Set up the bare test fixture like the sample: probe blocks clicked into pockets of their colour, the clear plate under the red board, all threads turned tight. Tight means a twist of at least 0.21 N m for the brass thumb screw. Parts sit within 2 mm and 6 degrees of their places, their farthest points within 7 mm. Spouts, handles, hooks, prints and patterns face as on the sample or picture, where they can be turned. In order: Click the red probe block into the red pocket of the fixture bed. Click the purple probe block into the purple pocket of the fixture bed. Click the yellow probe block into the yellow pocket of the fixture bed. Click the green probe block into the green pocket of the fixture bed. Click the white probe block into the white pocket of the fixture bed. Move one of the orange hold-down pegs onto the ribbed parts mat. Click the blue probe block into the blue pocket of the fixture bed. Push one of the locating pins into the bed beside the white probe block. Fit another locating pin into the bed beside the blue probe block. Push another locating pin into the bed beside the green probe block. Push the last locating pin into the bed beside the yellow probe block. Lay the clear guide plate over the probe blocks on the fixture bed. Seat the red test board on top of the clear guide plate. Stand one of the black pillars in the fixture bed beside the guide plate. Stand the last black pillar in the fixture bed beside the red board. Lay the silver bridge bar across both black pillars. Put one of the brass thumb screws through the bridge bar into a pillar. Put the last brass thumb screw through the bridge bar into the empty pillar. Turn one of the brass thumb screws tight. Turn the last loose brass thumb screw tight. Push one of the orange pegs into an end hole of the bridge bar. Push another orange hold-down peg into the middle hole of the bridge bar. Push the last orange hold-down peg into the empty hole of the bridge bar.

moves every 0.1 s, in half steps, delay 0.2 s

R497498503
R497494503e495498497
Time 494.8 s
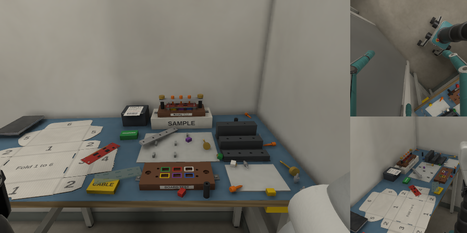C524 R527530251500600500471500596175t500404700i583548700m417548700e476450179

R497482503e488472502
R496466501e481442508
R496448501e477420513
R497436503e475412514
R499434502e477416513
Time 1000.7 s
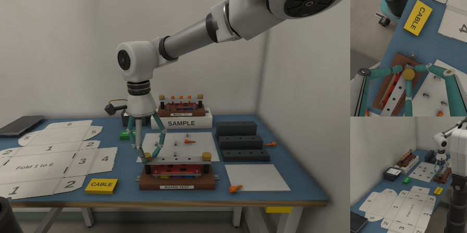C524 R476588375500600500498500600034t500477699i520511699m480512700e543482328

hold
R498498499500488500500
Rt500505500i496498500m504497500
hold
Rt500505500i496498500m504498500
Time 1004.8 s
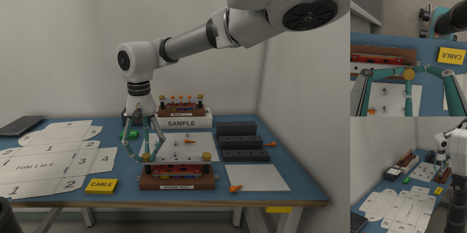C524 R476588375500600500412500548022t500483698i516509699m485508699e543487324

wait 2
Rt500507498i490494497m509494497
Rt500502499i497498499m503498499
Rt500499500i501500500m499500500
R498496499t500499500i501501500m499501500
R498496499t500498500i502501500m499501500
Rt500498500i502501500m499501500
Rt500498500
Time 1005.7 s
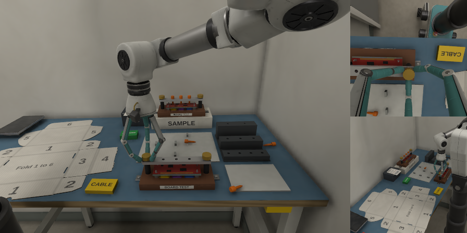C524 R476588375500600500414500550027t500481699i518510699m483510699e543487324

Rt500499500m499501500
R498498499500494500500t500499500m498501500
R498498499500458500500t500498500i501501500m498501500
R498498499500416500500t500498501
R498498499500384500500
R498498499502370499500
R497498497502364499500
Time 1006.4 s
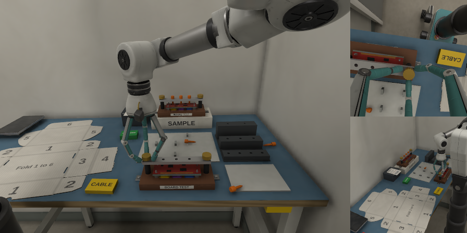C524 R476588375500600500406500533033t500477699i520511699m480511699e543487324

R497498497502362499500
R498498499500362500500
R498498499500364500500e502486501
R498498499500364500500
R498498499500364500500
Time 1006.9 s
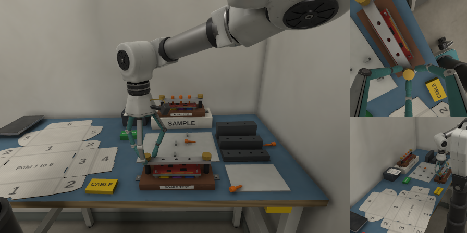C524 R476588375500600500418500443033t500477700i520512699m480511699e543486324

R498498499500362500500
R498498499500362500500
R498496499500362500500
R497498497501364502500
R497498497501364502500
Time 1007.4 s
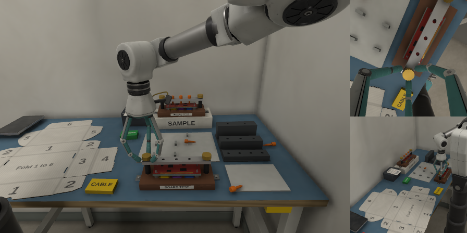C524 R476588375500600500499500400033t500477700i520512699m480511699e543485325

R498498499501364502500
R498498499502362499500
R498498499502362499500
R498498499500362500500e502488501
R498498499500364500500
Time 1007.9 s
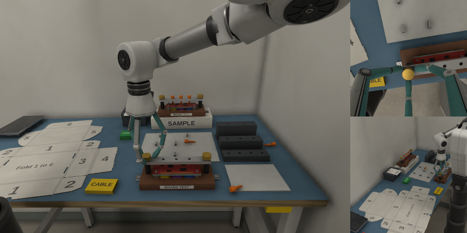C524 R476588375500600500582500442033t500477700i520512699m480511699e543485326

R498496499500364500500
R498498499501364502500
R497498497500362500500
R498498499500362500500
R498498499500362500500
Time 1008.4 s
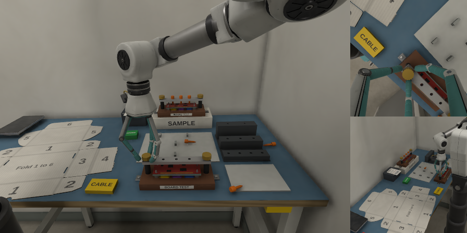C524 R476588375500600500594500535033t500477700i520512699m480511699e543483327

R498498499500370500500
R497498497500406500500
R497498497500448500500
hold
Rt500503500i498499500m502499500
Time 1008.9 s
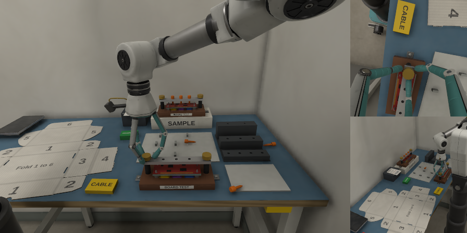C524 R476588375500600500530500595033t500477700i520512699m480511699e543483327

Rt500506500i496498500m504498500
hold
Rt500504500i496498500m504498500
Rt500505498i495497498m505497498
Rt500513495i485491494m515491494
